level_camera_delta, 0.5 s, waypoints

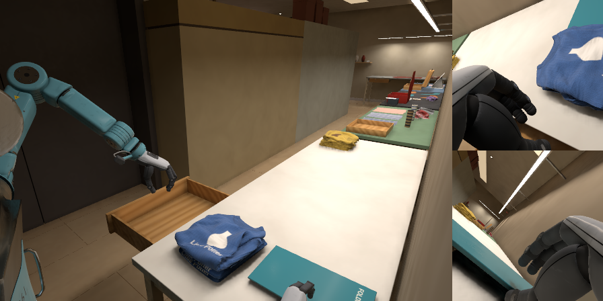R 181 579 479, 50 64 58, 42 -77 49, 32, tips 15 23 124, 21 70 125, 4 70 125. L -228 419 787, 1 100 0, -96 1 -29, 34, tips 15 -22 124, 21 -72 125, 4 -72 125. Base. Camera 1413, 0 34 94, 100 1 0

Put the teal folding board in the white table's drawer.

R508500510500500500499t500500500i500500500m500500500 L500500500t500500500i500500500m500500500 B500500500
